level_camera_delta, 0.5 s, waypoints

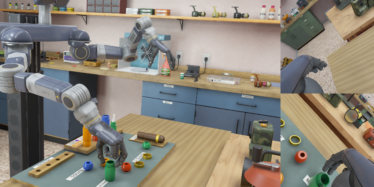R -72 433 917, 0 100 0, 99 0 -15, 33, tips 15 22 124, 23 70 126, 6 70 126, -10 40 66, -21 39 60. L 116 195 1551, -1 100 0, -95 -1 32, 96, tips 15 12 123, 21 -106 124, 4 -106 125, -13 -107 122, -28 -104 102. Base. Camera 511, 1 22 98, 100 -6 0

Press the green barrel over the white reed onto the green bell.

R501502500500500500476t499503500i500489500m500494500r500500500l499500500 L500500500 B500500500
